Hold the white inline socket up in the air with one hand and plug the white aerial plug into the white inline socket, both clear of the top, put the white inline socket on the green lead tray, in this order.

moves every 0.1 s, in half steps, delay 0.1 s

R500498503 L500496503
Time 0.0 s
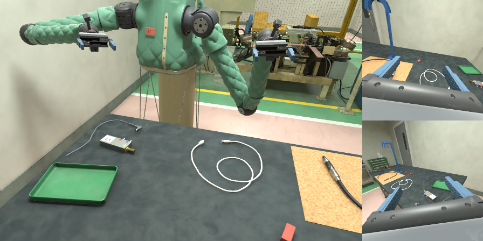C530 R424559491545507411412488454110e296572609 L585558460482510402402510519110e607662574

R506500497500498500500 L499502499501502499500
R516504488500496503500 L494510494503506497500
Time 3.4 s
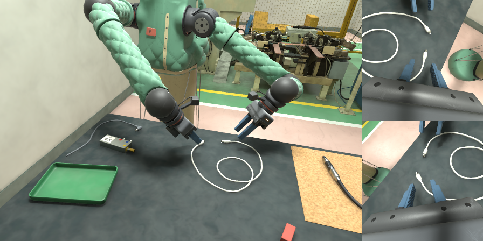C530 R517622427554578531551500414040e424526509 L556622435440580499498500600041e644614544

hold
hold
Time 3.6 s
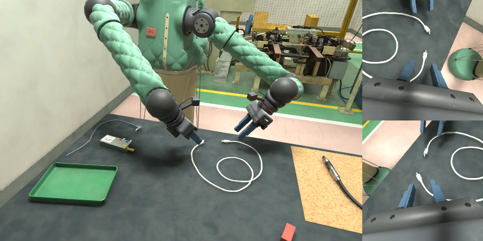C530 R517622427553578532551500414040e424527509 L556622435441580499499500600041e644613544

hold
L499496504
R499496504 L497494506
R497496506
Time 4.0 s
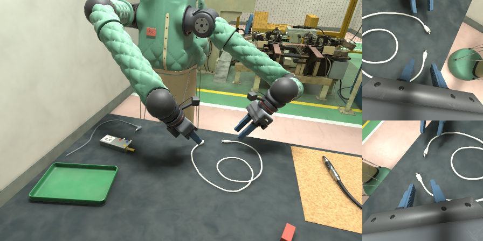C530 R517622427553578532551500414040e424527509 L556622435441580499498500600041e644613544

L499494504
R499496504
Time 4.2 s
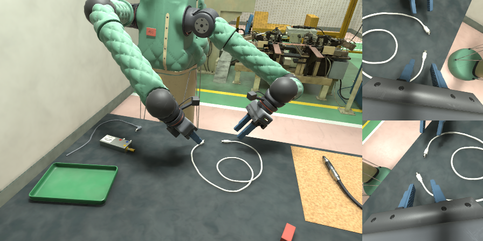C530 R517622427553578532551500414040e424527509 L556622436441580499498500600041e644613544

hold
L500496503500500500497
R501500507 L494500503
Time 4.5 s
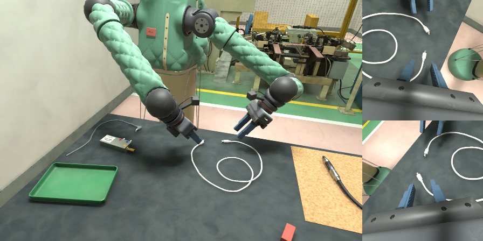C530 R517622428553578532551500414040e424527509 L556622436441580499498500600041e644613544

R505504511500498500495e513536496 L487504504
R511512517e506546494 L480510505499500499497
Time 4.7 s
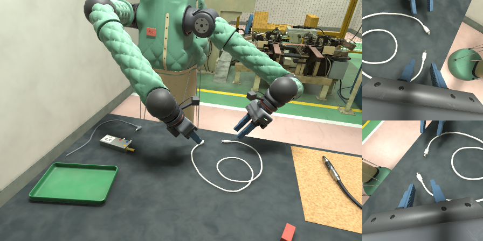C530 R517622428553578532551500414040e424527509 L555622436441580500498499600038e644613544

R514518523499498501491e502550493 L474518505497500500493
R515520521e504552493 L474522505
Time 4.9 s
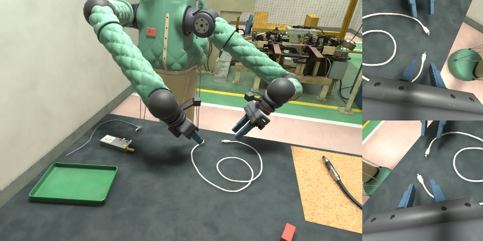C530 R519624430553578533552500415035e423529509 L553623436441581499498500600035e643614543

R517522520499498499500e506556494 L474522505
R515518519e509552494 L477520505
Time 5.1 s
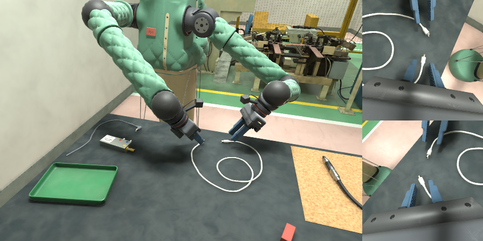C530 R521626432552579532553500415031e421532508 L551626436441580499498501600031e642616544

R512516516500498500497e511548497 L482516504500500500497
R510508510e517540497 L489510503
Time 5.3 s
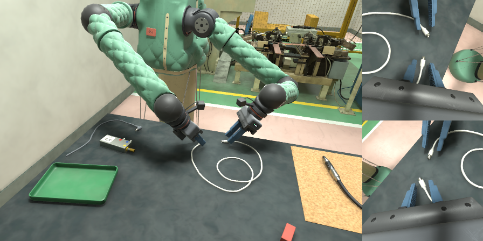C530 R522629433552579533553500415031e420536508 L548629437441580499499500600031e641617543

R504506507e514540497 L491504503
R501500504e514534497 L497500503
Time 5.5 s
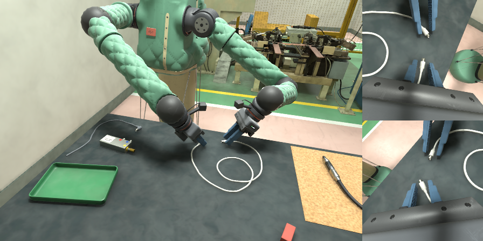C530 R524630434552579533554500416028e420538508 L547631437441580499499500600028e641618543

hold
L500496503
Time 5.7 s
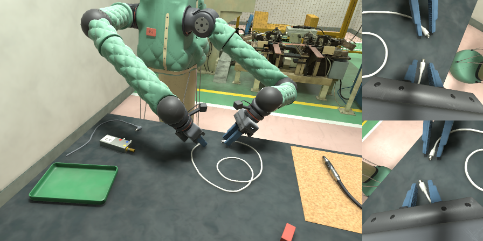C530 R524631435552579533554500416028e419540508 L546631437441580499499500600028e640618543

R499498504500500500472 L497496503500500500472
hold
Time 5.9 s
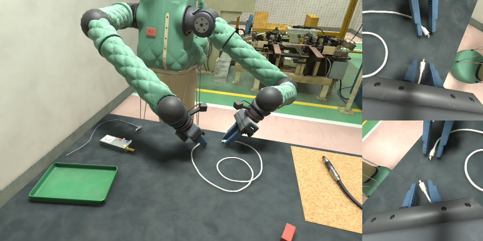C530 R524631434552579533554500416028e419540508 L546631437441580499499500600028e640618543

L500496503
hold
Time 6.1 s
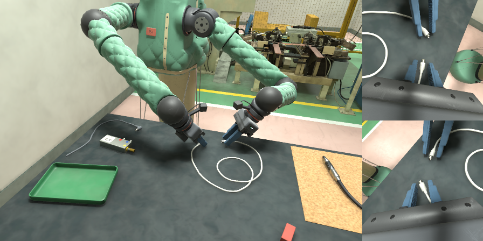C530 R524631435552579533554500416027e419540508 L546631437441580499499500600018e640618543

hold
hold
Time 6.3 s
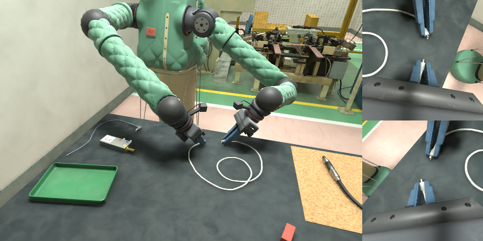C530 R524631435552579533554500416012e419540508 L546631437441580499499500600011e640618543

R497488503 L500488503
R499478501e508520500 L499476501
